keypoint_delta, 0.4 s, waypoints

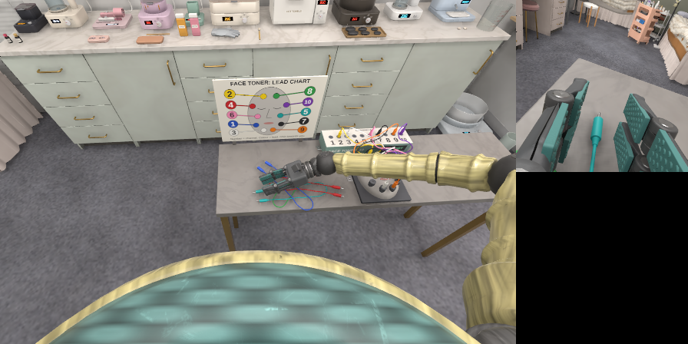R 32 758 507, -93 32 -19, -20 1 98, 38. Base. Camera 808, 0 80 60, 100 0 0

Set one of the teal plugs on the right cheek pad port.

R487517502498501510503501487 B500500500
